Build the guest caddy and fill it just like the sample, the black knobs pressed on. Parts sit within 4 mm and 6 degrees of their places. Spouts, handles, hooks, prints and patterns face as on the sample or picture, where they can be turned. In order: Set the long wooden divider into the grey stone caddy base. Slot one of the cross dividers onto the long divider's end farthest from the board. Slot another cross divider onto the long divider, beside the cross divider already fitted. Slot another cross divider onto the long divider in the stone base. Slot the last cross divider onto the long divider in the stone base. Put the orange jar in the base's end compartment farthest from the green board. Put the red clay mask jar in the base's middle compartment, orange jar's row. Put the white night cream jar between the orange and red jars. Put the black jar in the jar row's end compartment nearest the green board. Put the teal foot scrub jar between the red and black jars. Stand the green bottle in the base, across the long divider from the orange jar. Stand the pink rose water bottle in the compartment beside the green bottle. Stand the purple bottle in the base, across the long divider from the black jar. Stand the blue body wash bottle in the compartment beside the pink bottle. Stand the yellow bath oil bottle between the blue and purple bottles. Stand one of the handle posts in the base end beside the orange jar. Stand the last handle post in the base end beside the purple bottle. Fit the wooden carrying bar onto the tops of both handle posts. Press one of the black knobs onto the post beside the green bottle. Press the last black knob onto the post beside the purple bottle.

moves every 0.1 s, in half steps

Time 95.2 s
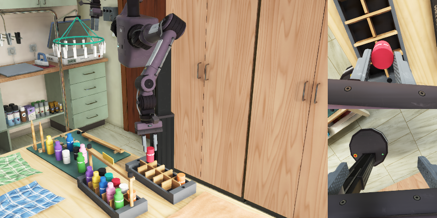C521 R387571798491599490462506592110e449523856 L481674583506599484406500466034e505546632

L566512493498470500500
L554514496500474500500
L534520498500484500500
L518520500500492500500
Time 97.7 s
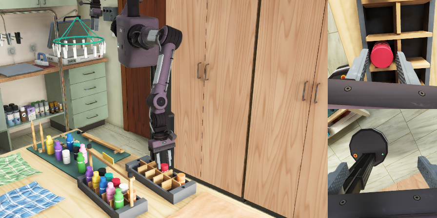C521 R387571798491599490462506592110e449523856 L494691581509598485415500448043e501558627

L491454504500506500500
L478444509500512500500
L457448516500522500500e519466518
L436460523500530502500
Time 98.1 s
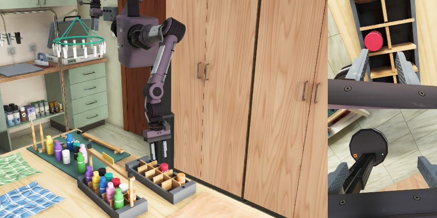C521 R387571799491599490462506592110e449523856 L487681584507598484409500459043e504550630

L424476526500534500500
L424488526500536500500
L422494526500538500500
L424498526500538500500
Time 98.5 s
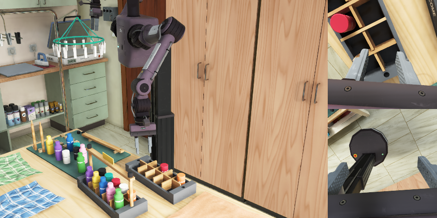C521 R387571798491599490462506592110e449523856 L470678589502598482401500486043e504550630

L424498528500536500500
L424496528500536500500
L422496528500536500500
L422498526500536500500
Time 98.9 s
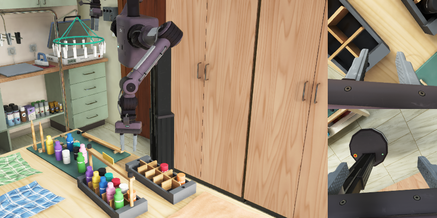C521 R387571799491599490462506592110e449523856 L453678594498598483401500514043e501554628

L424498526500536500500
L424496528500536502500
L424496528500536502500
L424498528500538500500
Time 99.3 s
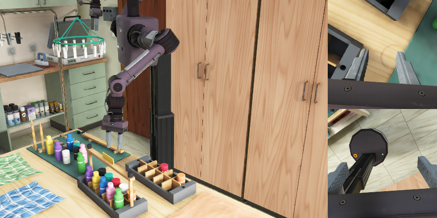C521 R387571798491599490462506592110e449523856 L435678600493599484409500541043e498561625

L424498528500538500500
L424496528500536500500
L424496528500536500500
L424496528500536500500
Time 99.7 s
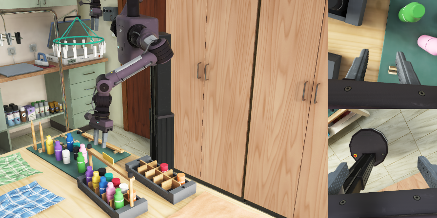C521 R387571798491599490462506592110e449523856 L418678606489599487424500565043e492572623

L424496528500536500500
L424498528498536500500
L424498528498536500500
L424498528500536500500
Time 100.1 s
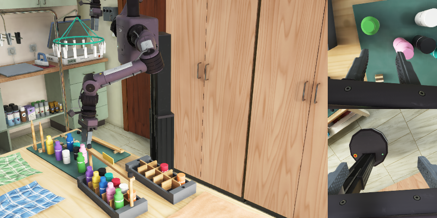C521 R387571798491599490462506592110e449523856 L401677611486599490445501584043e482582622

L424498528500536500500
L425500530500536500500e439528502
L427506529500536500500e433526505
L430514526500534500500e437532511
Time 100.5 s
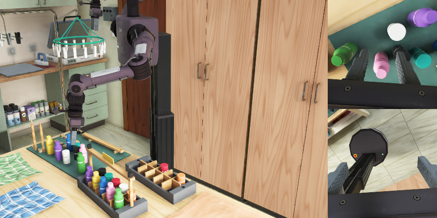C521 R387571799491599490462506592110e449523856 L384679617484599495471500596043e468590623

L442530524500530500500
L455538519500524502500
L474536510500512502500
L493528504498504500500
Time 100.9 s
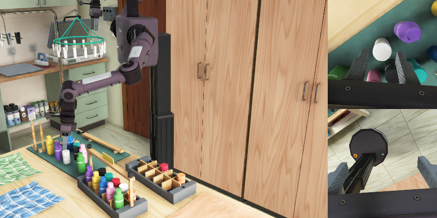C521 R387571799491599490462506592110e449523856 L376687620484599498485500599043e458596626

L502516501
hold
hold
hold
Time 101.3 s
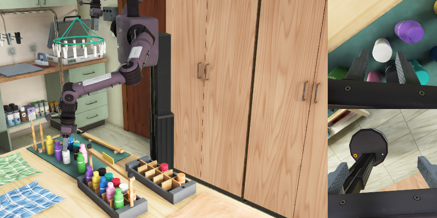C521 R387571799491599490462506592110e449523856 L376688620484599497485501599043e458597626

L500512502
L499528502500500502500
L501532504
L502526501
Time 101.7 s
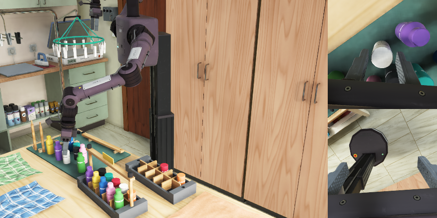C521 R387571799491599490462506592110e449523856 L376694620483598497485500599043e457599627

L502514501
L502502501
hold
L502498501500500500489
hold
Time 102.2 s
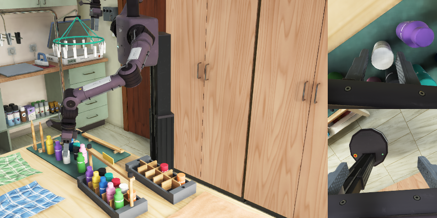C521 R387571799491599490462506592110e449523856 L376695620483598497485500599043e457599627

hold
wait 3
L500498502500500500497
hold
hold
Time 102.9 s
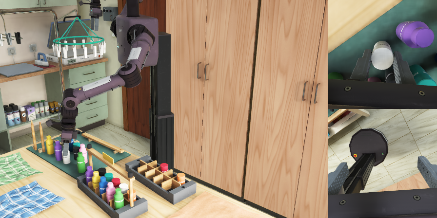C521 R387571799491599490462506592110e449523856 L376695620483599497485500599034e457599627

L502486501
L502470501
L502450501
L508434500500498500500
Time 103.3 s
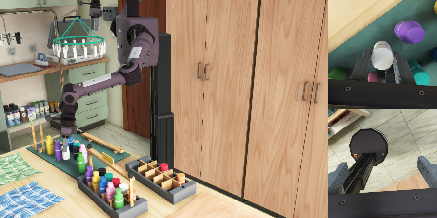C521 R387571799491599490462506592110e449523856 L376687620483598497485500599034e458597626

L517418494500494500500
L530410489500490500500
L551418482500484500500
L570434476500478500500
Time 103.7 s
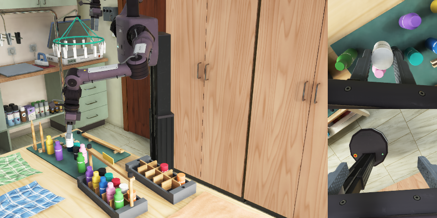C521 R387571799491599490462506592110e449523856 L384669617483598495475500597034e467589622

L587460470502472500500
L595482466502470500500
L598496463500468500500
L598502463500468500500
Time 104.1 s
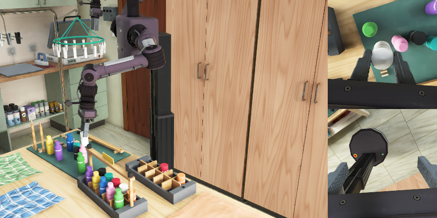C521 R387571798491599490462506592110e449523856 L405666609484598492453500588034e484578621

L599504465500468500500
L597504465500468500500
L599504465500470500500
L598504463500470498500
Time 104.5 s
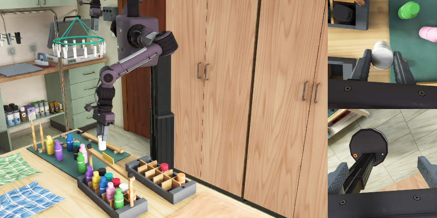C521 R387571798491599490462506592110e449523856 L427667600487598488433500575034e497563625

L599504465500468498500
L599504465500468500500
L599504465500468500500e532460523
L599504465500468500500
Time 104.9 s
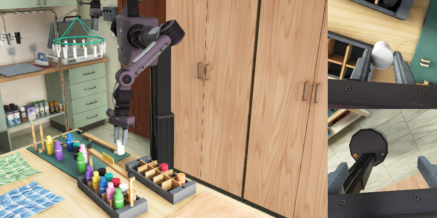C521 R387571798491599490462506592110e449523856 L448669592490599486417500556034e504553629

L599502465498468500500
L601502464500468500500
L599504465500468500500
L599504467500468500500
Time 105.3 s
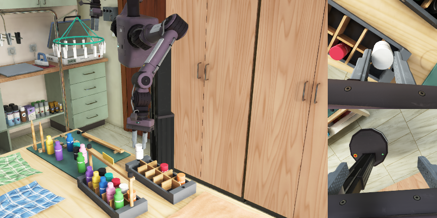C521 R387571798491599490462506592110e448523856 L470670583494599484406500534034e507547633

L599504467498468499500
L599504465498470499500
L597508465500470500500
L593512468500470500500
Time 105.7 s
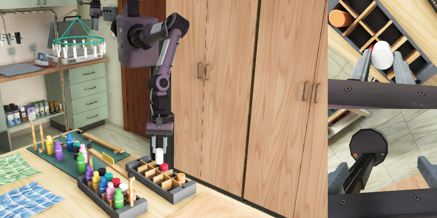C521 R387571799491599490462506592110e449523856 L492672575498599483401500511034e509546634

L576520474500474500500
L559526480500480500500
L535528490
L516522496498496499500
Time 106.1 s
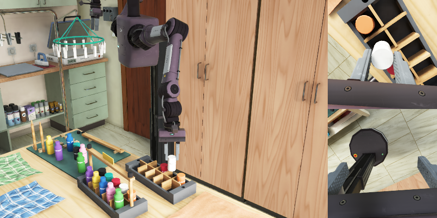C521 R387571798491599490462506592110e449523856 L503678571500599483400500499034e508551632

L504512501
hold
L501498504500500500500
hold
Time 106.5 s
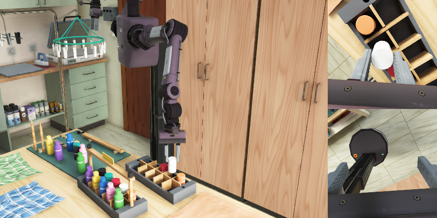C521 R387571799491599490462506592110e449523856 L503679571501598483400500498034e507552632

L500500502
L500516502
L500534502
L500546502
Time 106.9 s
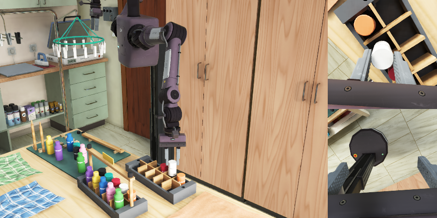C521 R387571799491599490462506592110e449523856 L503685571501599483400500498034e506555630

L500552502
L500542502
L500526502498500500509
L501510504
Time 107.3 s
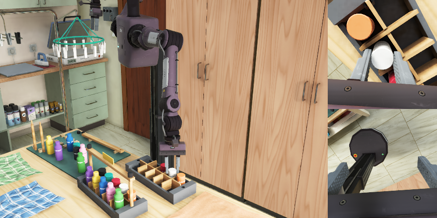C521 R387571798491599490462506592110e449523856 L503693571500598482400500498034e502561627

L501500504500500500500
hold
hold
hold
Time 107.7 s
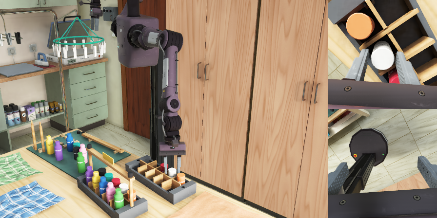C521 R387571798491599490462506592110e449523856 L503693571500598483400500498043e502562627

hold
hold
L501486504
L499472504
L490458509500506500500e522472515
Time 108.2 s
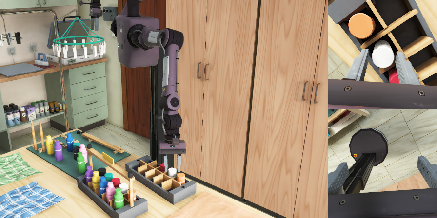C521 R387571798491599490462506592110e449523856 L503691571501598483400500498043e503560628

L475452514500514500500
L456460523500524500500
L443472530500532500500
L434482534500536500500
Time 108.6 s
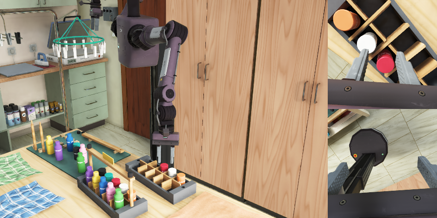C521 R387571799491599490462506592110e449523856 L494682575498598483401500515043e507553631

L432486534500536500500
L432490534500536502500
L434494534500536502500
L434494534500536500500
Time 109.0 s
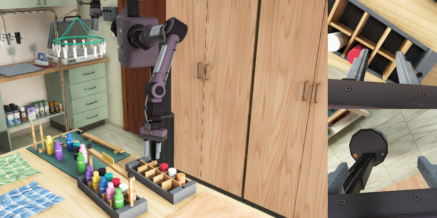C521 R387571798491599490462506592110e449523856 L479680582493598484409500541043e507550632

L434494536500536500500
L434494536500536500500
L434494536500536500500
L434492536500536500500
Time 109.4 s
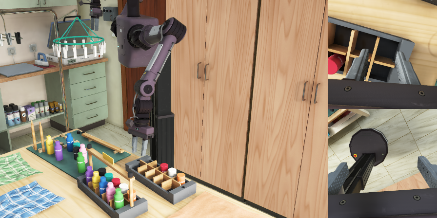C521 R387571799491599490462506592110e449523856 L464679590489598486424500565043e505551631

L434492536500536500500
L434494536500536500500
L434494536500536500500
L434492536500536500500
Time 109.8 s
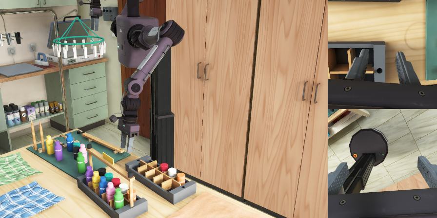C521 R387571798491599490462506592110e449523856 L449678597486598490445501583043e503554629

L434492536500536500500
L436494535500536502500
L436494535500536502500
L436492535500536500500
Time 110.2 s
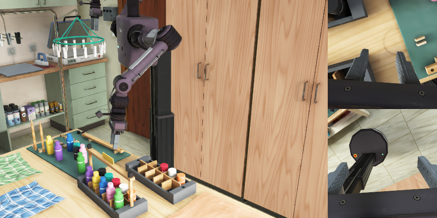C521 R387571798491599490462506592110e449523856 L435677604483598495470500595043e500559626

L434492536500536500500
L434494536500536500500
L434494536500536500500
L436492535500536500500
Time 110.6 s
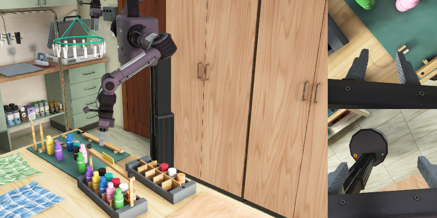C521 R387571798491599490462506592110e449523856 L418676613483598500501500600043e492570623

L437492537500536500500
L437492537500536500500
L436494535500536500500e449542491
L436498535500538500500e445542494
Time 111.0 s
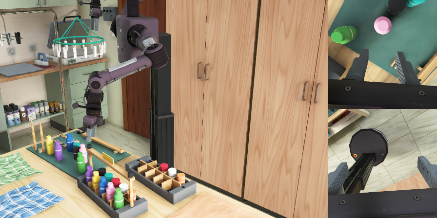C521 R387571799491599490462506592110e449523856 L404675620484598505529500596043e482580621

L436502535498538500500e442542497
L439514537500536500500
L440522534500534500500
L453538527500526500500
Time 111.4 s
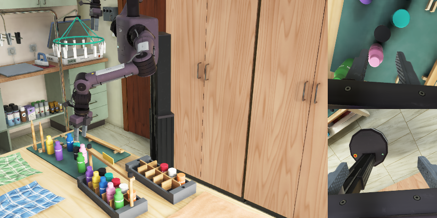C521 R387571799491599490462506592110e449523856 L392678627486599509552500586043e472587622

L468548520500518500500
L484544512498510500500
L495530505
L502516501
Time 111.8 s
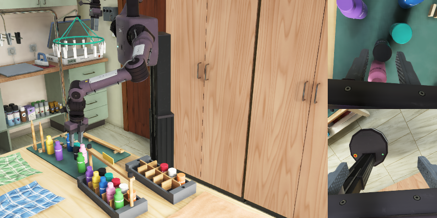C521 R387571799491599490462506592110e449523856 L387688629487599510559500581043e465593624

hold
hold
hold
L500514500
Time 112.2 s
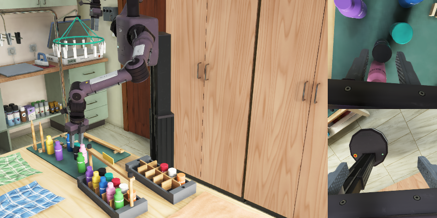C521 R387571799491599490462506592110e449523856 L387688629486599510559500581043e465593624

L500528500
L503530503502502500500
L502524501
L502514501
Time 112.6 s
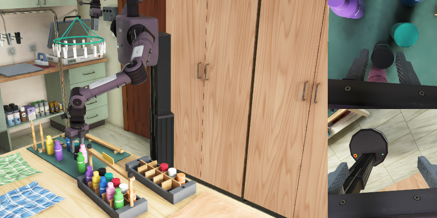C521 R387571799491599490462506592110e449523856 L387695629487599511560499580043e464595625

L502504501
hold
L502498501498500500489
hold
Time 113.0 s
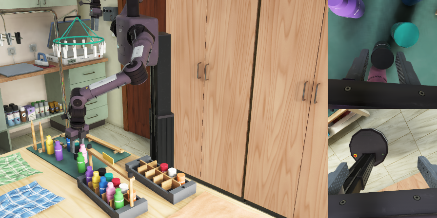C521 R387571799491599490462506592110e449523856 L387695629486599510560500580043e464596625

hold
hold
hold
hold
L500484502500500500497
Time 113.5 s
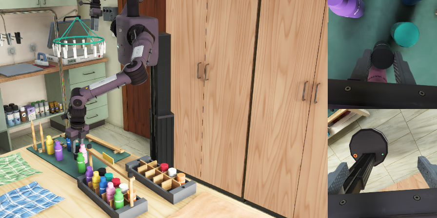C521 R387571799491599490462506592110e449523856 L387695629487599510560500580034e464596625

L500468502
L502446501
L506428501500498500500
L516408496
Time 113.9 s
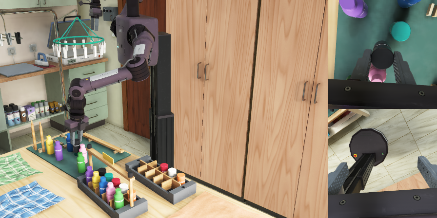C521 R387571799491599490462506592110e449523856 L388682629486599510559500581034e467591623

L525400494500498500500
L545404490500494500500
L566420483500492500500
L587452476502490500500
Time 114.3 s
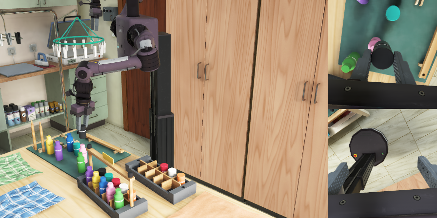C521 R387571799491599490462506592110e449523856 L399663625485599509555501583034e478580621

L600482473502486500500
L604504472500486500500
L604516472500488500500
L604520472500486500500
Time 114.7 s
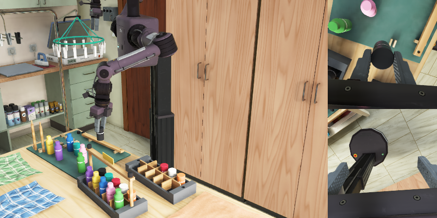C521 R387571798491599490462506592110e449523856 L422665619485599508546500589034e496565624

L604520470500486500500
L604518472500486500500
L604518472500486500500e538452530
L604520472500488500500e531462528
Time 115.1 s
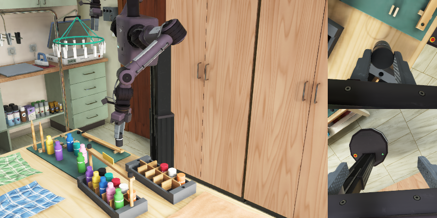C521 R387571799491599490462506592110e449523856 L445669612484599506536500593034e506552631

L604520472500488500500e522466524
L604520472500486500500e517472521
L600520471500486500500e516482517
L589522475500488500500
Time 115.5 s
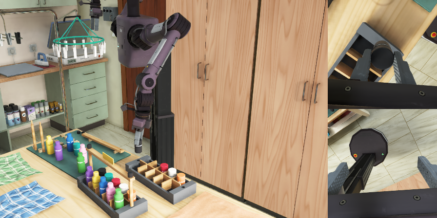C521 R387571798491599490462506592110e449523856 L467674605483598505527500596034e510546636

L572522481498492500500
L549522489498494499500
L526520496500496498500
L508512500
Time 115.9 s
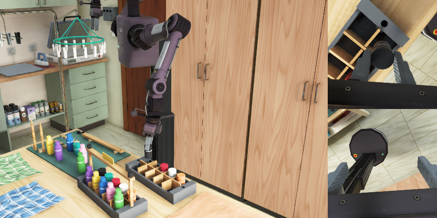C521 R387571798491599490462506592110e448523856 L476679602484599504523500597034e510547635

hold
hold
hold
L503516503
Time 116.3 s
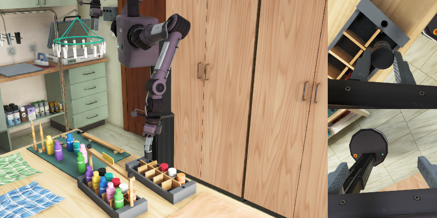C521 R387571799491599490462506592110e448523856 L476680602484599504523500597034e510547635

L502534501
L502548501
L500552502
L501542504
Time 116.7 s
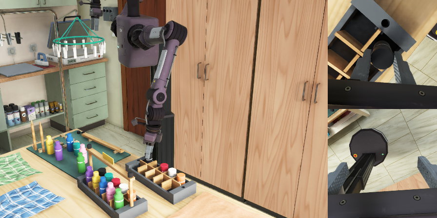C521 R387571798491599490462506592110e449523856 L476691602484599504523500597034e506554631

L501526504500500500509
L500510502
hold
L500500502
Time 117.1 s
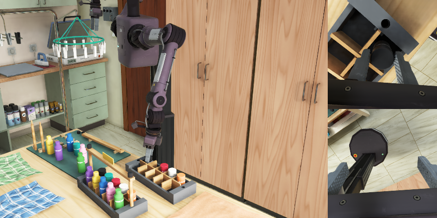C521 R387571799491599490462506592110e449523856 L476693602484599504523500597043e505556629

hold
hold
hold
hold
hold
